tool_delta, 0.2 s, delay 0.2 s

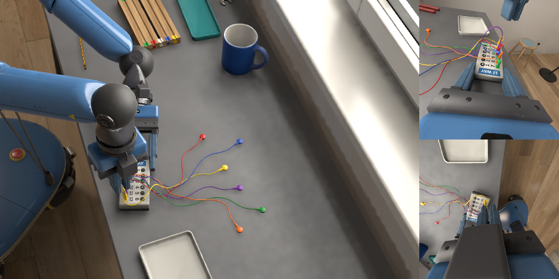R -105 1100 731, 0 100 -1, -84 -1 -54, 9. L -85 1184 833, 4 39 -92, -100 0 -4, 60. Camera 1205, 5 79 61, 100 -6 0

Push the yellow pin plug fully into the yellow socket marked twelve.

R496549491500500500537 L492501503500497500490
